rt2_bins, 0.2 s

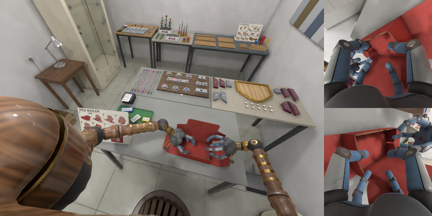R 598 -174 111, -7 79 -60, 72 46 52, 79, tips 0 -49 179, 49 0 179, 0 50 179, -47 1 178. L 546 -7 111, 5 -70 -71, -25 68 -69, 80, tips 0 50 179, 50 0 179, 0 -50 179, -50 0 179. Base. Camera 106 28 1030, 60 23 -76, 36 -93 0

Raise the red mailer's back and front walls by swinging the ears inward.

0 127 128 128 128 127 129 151 128 128 128 128 128 128 128 128 128 127 128 128 128 128 128 128 128 128 134 128 128 128 128 128 128 128 128 128 128 128 128 128 128 128
